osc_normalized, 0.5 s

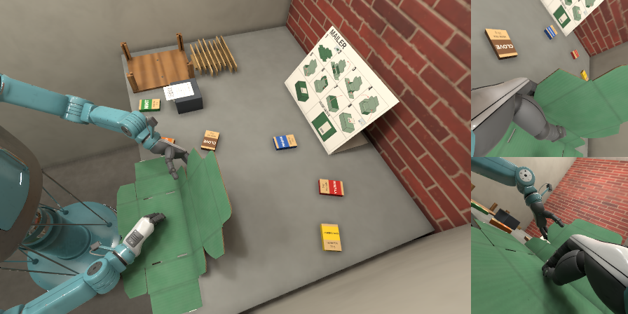R 540 -75 795, 38 56 -74, 59 47 66, 0, tips 13 45 122, 18 51 125, 4 48 122. L 639 25 899, 32 -94 -13, -68 -32 66, 60, tips 15 -11 125, 21 -86 125, 4 -87 125. Base. Camera 730 -331 1617, 10 49 -87, 99 -11 5

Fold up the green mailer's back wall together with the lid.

[-0.001, 0.002, -0.005, -0.002, 0.005, 0.005, 1.00, -0.004, -0.071, 0.035, 0.006, 0.053, 0.022, 0.002, 0.023, 0.014, -0.087, -0.019, 0.005, 0.071, -0.177, -0.102, 0.01, 0.006, -0.088, -0.006, -0.005, 0.061, 0.002, 0.001, 0.012, 0.002, 0.000, 0.000, 0.000]
